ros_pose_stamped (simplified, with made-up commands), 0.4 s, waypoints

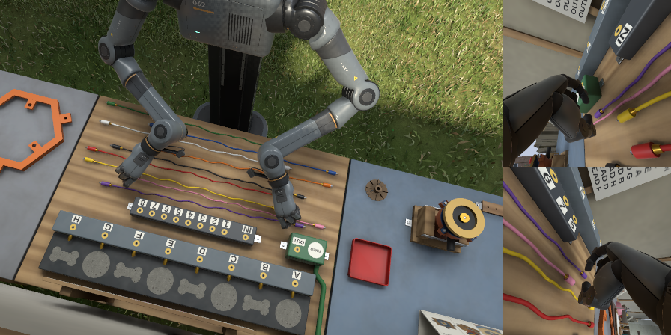R 510 -222 47, 1 -58 -81, 97 -19 15, 11, tips 18 27 107, 26 65 109, 6 44 75, -13 40 67. L 520 337 55, 2 57 -82, -97 -19 -16, 11, tips 18 -27 107, 26 -66 109, 6 -44 75, -13 -41 67. Base. Camera 877 175 1236, -38 0 -92, -22 97 9
right_pose: {position: {x: 0.5095, y: -0.2217, z: 0.0472}, orientation: {x: 0.748, y: 0.590, z: -0.183, w: 0.244}}
right_gripper: {position: 0.0108}
right_thumb: {thumb_x: 0.0175, thumb_y: 0.0273, thumb_z: 0.1073}
right_index: {index_x: 0.0256, index_y: 0.0653, index_z: 0.1086}
right_middle: {middle_x: 0.0056, middle_y: 0.0438, middle_z: 0.0751}
right_ring: {ring_x: -0.0131, ring_y: 0.0403, ring_z: 0.0667}
left_pose: {position: {x: 0.5201, y: 0.3373, z: 0.0547}, orientation: {x: -0.753, y: 0.586, z: 0.173, w: 0.243}}
left_gripper: {position: 0.0107}
left_thumb: {thumb_x: 0.0175, thumb_y: -0.0274, thumb_z: 0.1072}
left_index: {index_x: 0.0256, index_y: -0.0655, index_z: 0.1091}
left_middle: {middle_x: 0.0056, middle_y: -0.0438, middle_z: 0.0747}
left_ring: {ring_x: -0.0131, ring_y: -0.0406, ring_z: 0.0668}
base: {forward: 0.0000, left: 0.0000, turn_left: 0.000}

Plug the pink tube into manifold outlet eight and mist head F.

right_pose: {position: {x: 0.5122, y: -0.2246, z: 0.0408}, orientation: {x: 0.739, y: 0.586, z: -0.207, w: 0.261}}
right_gripper: {position: 0.0109}
right_thumb: {thumb_x: 0.0174, thumb_y: 0.0264, thumb_z: 0.1074}
right_index: {index_x: 0.0256, index_y: 0.0651, index_z: 0.1085}
right_middle: {middle_x: 0.0056, middle_y: 0.0431, middle_z: 0.0751}
right_ring: {ring_x: -0.0131, ring_y: 0.0395, ring_z: 0.0667}
left_pose: {position: {x: 0.5201, y: 0.3374, z: 0.0551}, orientation: {x: -0.753, y: 0.586, z: 0.172, w: 0.243}}
left_gripper: {position: 0.0106}
left_thumb: {thumb_x: 0.0174, thumb_y: -0.0272, thumb_z: 0.1073}
left_index: {index_x: 0.0256, index_y: -0.0657, index_z: 0.1091}
left_middle: {middle_x: 0.0056, middle_y: -0.0439, middle_z: 0.0751}
left_ring: {ring_x: -0.0132, ring_y: -0.0406, ring_z: 0.0671}
